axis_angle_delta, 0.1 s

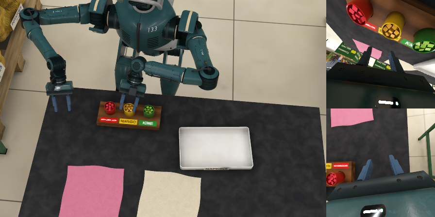R 530 -252 113, 56 19 -80, 31 -95 -1, 48. L 464 30 120, 64 -11 -76, -13 96 -24, 48. Base. Camera 1387 393 1812, -49 -11 -87, -23 97 1

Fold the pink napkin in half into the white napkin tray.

right position: 4.6 2.6 -0.7; rotation: 0.00 -0.32 0.95 1.6
left position: 2.6 0.2 -0.1; rotation: -0.62 0.06 0.78 16.0
base: 0.0 0.0 0.0
